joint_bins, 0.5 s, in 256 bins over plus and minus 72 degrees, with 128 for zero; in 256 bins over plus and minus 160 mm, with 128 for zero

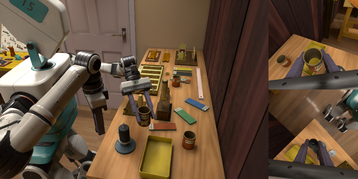R joints 119 54 -84 114 -61 109 -143, 355 -232 220, 0 0 -100, -48 88 0, 31. L joints 73 12 -54 95 -112 73 6, 521 -131 184, 31 -70 -65, -91 -41 1, 53. Torso joints 330. Base. Camera 538 -739 705, -8 84 -53, 100 7 -4

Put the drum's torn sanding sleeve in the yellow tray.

128 128 128 128 128 128 128 54 117 121 119 105 116 107 117 98 128 128 128 128
